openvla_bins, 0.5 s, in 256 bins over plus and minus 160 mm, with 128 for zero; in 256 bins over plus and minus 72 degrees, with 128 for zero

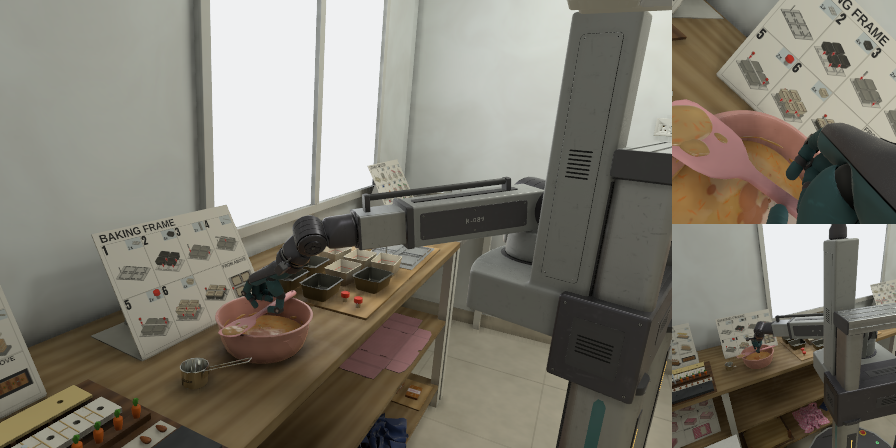R -170 205 1084, -4 97 25, -88 -15 44, 11, tips 18 26 104, 17 69 105, 6 35 85, -9 31 78, -18 32 69. Base. Camera 570, 4 -97 -25

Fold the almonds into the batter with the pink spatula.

141 98 144 128 128 128 32 128 128 128 128 128 128 128 128 128 128 128 128 128 128 128 128 128 128
